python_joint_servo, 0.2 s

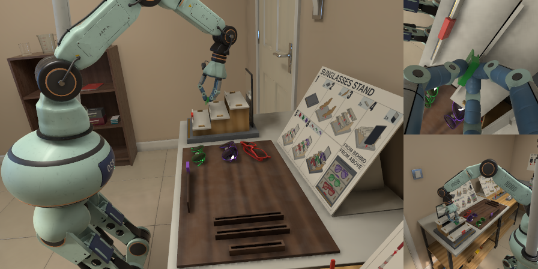R joints -29 41 78 1 73 29, 425 266 138, -32 -9 -94, 95 -1 -32, 3, tips 0 -12 145, 5 6 144, -5 6 143. Torso joints 276. Base. Camera 386 -872 473, 0 92 -40, 100 -3 -9
arm.servo_j([-0.507, 0.710, 1.366, 0.017, 1.276, 0.501])
arm.gripper.move(0.003)
arm.move_thumb(0.000, -0.012, 0.145)
arm.move_index(0.005, 0.006, 0.144)
arm.move_middle(-0.005, 0.006, 0.143)
torso.move(0.276)
base.move(0.000, 0.000, 0.000)

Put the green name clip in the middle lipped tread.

arm.servo_j([-0.480, 0.682, 1.412, 0.075, 1.223, 0.431])
arm.gripper.move(0.033)
arm.move_thumb(0.000, 0.016, 0.125)
arm.move_index(-0.024, -0.014, 0.115)
arm.move_middle(0.024, -0.014, 0.115)
